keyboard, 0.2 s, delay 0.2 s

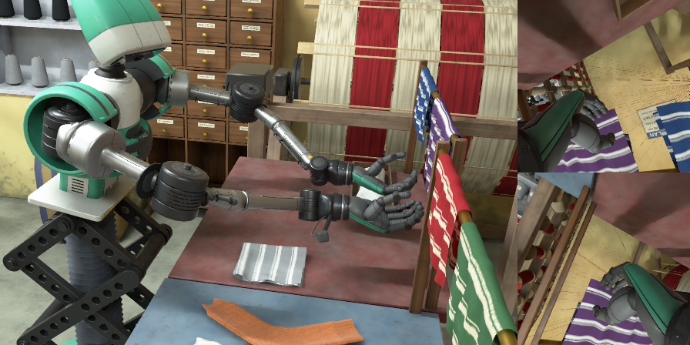R 345 517 1082, 75 -60 -26, 64 76 11, 40, tips 15 20 124, 21 74 125, 4 74 125, -13 75 122, -27 76 110. L 392 517 1312, 80 -60 -2, -56 -76 32, 40, tips 15 -19 124, 21 -74 126, 4 -74 125, -13 -75 122, -27 -77 109. Base. Camera 1513, 1 39 92, 100 -3 0

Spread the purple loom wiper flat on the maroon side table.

R> d3 f3 k4 e1 L> d3 f3 i4 q1 l1
